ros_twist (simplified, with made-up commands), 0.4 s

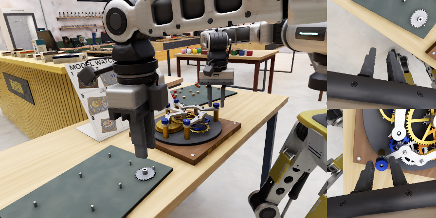R 328 -113 98, 0 0 -100, 95 -31 0, 30. L 548 265 167, 0 0 -100, -40 -92 0, 22. Base. Camera 506 600 363, 1 -93 -36, -100 1 -7

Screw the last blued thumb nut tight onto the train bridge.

right_twist: {linear: {x: 0.000, y: 0.000, z: 0.000}, angular: {x: 0.00, y: 0.00, z: 0.02}}
right_gripper: {position: 0.000}
left_twist: {linear: {x: 0.000, y: 0.000, z: 0.000}, angular: {x: 0.00, y: 0.00, z: 0.00}}
left_gripper: {position: 0.022}
cmd_vel: {linear: {x: 0.000, y: 0.000}, angular: {z: 0.000}}
